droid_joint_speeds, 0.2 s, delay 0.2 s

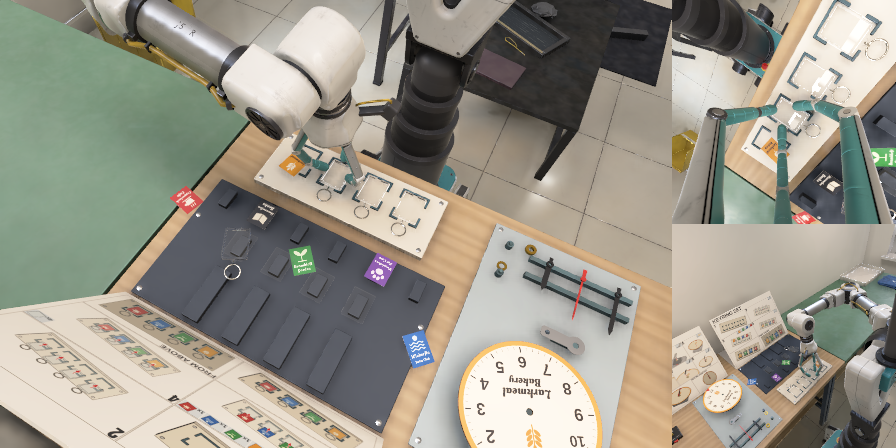R joints 93 35 -93 119 -82 89 -99, 321 -46 25, -25 -1 -97, 97 5 -25, 31, tips 0 -19 198, 22 9 199, -22 9 199. Torso joints 259. Camera 739 167 644, -45 -23 -87, -51 86 4

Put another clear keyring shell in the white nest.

[0.00, 0.00, 0.00, 0.02, 0.00, 0.00, 0.01, 0.90, 0.000, 0.000, 0.000, 0.000, 0.000, 0.000, 0.000, 0.000, 0.000, 0.000]
